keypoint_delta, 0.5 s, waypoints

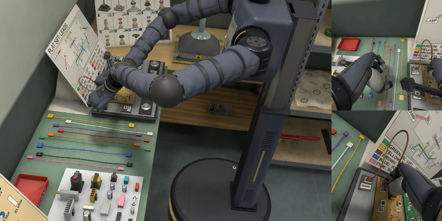R -198 1079 1340, -2 99 16, -92 -8 37, 0, tips 11 37 123, 16 53 125, 7 45 63, -10 43 56, -22 41 51. L -175 973 1151, 11 89 45, 89 -30 36, 10, tips 17 -29 107, 18 -65 108, 6 -43 74, -10 -40 66, -22 -39 60. Base. Camera 1899, 5 65 76, 100 -7 0

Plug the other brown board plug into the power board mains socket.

R500503501505501498497500501t507521492i504480491m500500500r500500500l501500500 L565558424463525464480519427t501500500i500500500m500499500r500500499l500500500 B500500500
